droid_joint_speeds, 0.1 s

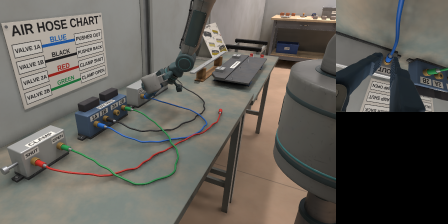R joints -6 70 91 -34 -28 15, 737 140 918, 62 33 -71, -46 89 1, 24. Torso joints 412. Base. Camera -148 726 1346, 71 -56 -44, -62 -79 0

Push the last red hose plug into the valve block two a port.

[-0.06, -0.31, 0.56, 0.92, -0.18, -0.41, 0.73, 0.000, 0.000, 0.000, 0.00]
